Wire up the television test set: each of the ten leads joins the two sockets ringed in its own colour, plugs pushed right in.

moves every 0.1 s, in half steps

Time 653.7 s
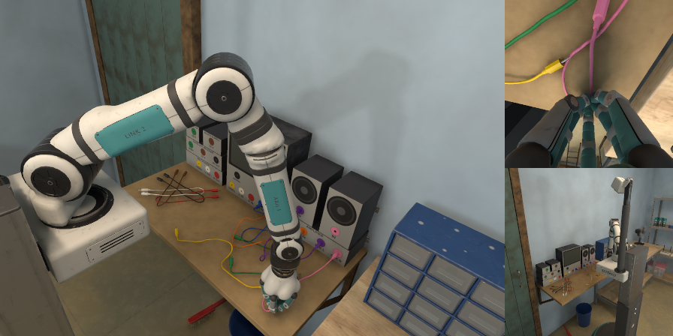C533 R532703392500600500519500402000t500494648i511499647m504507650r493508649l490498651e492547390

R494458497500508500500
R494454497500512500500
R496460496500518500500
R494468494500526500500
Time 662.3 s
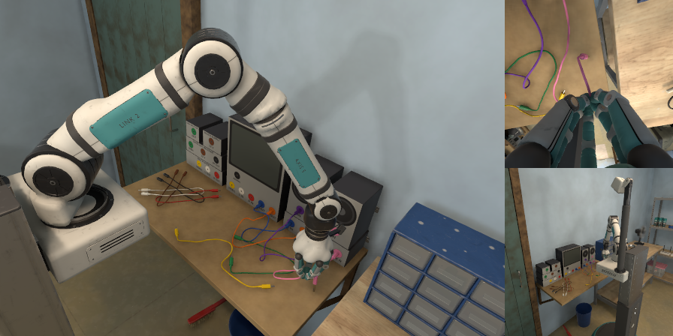C533 R551681402500600500464500407000t500494647i511499647m504506650r493507649l490498651e486538395

R478536488500496500500
R472530480501494499500
R469528477501494499500
R468528478500496500500
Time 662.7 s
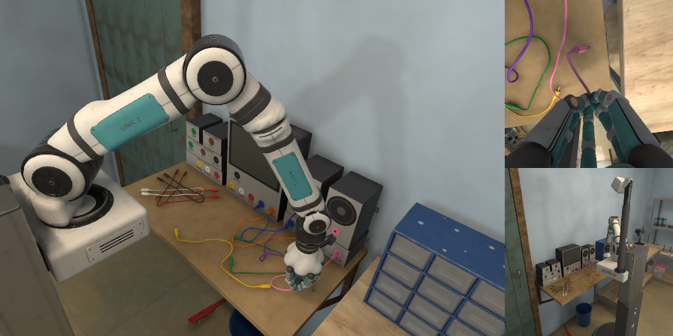C533 R545688397500600500468500405000t500494647i511499647m504506650r493507649l490498651e488541393

R468530478500496500500
R471532478500494500500
R471532478500492500500
R472532480500492500500
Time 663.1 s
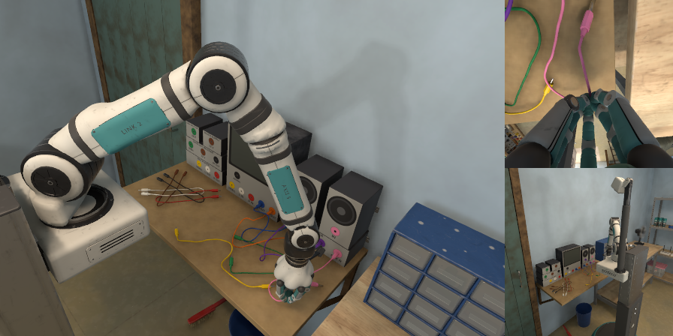C533 R539695393500600500473500404000t500494647i511499647m504506650r493507649l490498651e490543391

R472532482500492500500
R475532483500492500500
R476532484500492500500
R479528487500494500500
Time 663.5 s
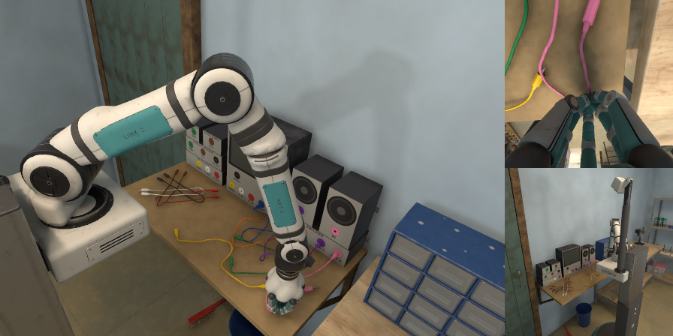C533 R534703389500600500479500402000t500494647i511499647m504506650r493507649l490497651e492547389

R485522490499494499500
R489514494
R492504497
hold
